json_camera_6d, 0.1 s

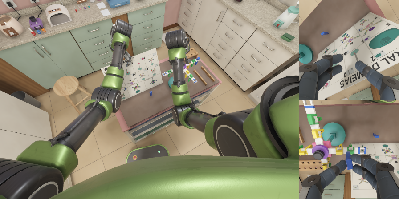R 159 -224 764, -7 31 95, -85 48 -21, 7, tips 0 -12 145, 12 12 147, -12 13 146. L -162 -236 804, 14 48 86, -95 -16 25, 23, tips 0 20 146, 12 -20 147, -12 -19 146. Base. Camera 934, 0 -44 -90
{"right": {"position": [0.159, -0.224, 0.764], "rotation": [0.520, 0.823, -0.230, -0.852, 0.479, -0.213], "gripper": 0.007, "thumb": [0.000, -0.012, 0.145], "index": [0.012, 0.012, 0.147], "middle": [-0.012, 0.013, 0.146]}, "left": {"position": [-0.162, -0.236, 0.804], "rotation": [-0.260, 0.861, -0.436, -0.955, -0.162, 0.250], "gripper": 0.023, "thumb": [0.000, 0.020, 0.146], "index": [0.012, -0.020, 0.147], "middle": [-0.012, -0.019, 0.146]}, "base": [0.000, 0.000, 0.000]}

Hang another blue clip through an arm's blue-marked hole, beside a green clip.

{"right": {"position": [0.222, -0.197, 0.750], "rotation": [0.497, 0.819, -0.288, -0.867, 0.453, -0.208], "gripper": 0.000, "thumb": [0.000, -0.004, 0.142], "index": [0.012, 0.004, 0.144], "middle": [-0.012, 0.007, 0.144]}, "left": {"position": [-0.162, -0.236, 0.804], "rotation": [-0.260, 0.861, -0.436, -0.955, -0.162, 0.249], "gripper": 0.023, "thumb": [0.000, 0.021, 0.146], "index": [0.012, -0.019, 0.147], "middle": [-0.012, -0.019, 0.146]}, "base": [0.000, 0.000, 0.000]}
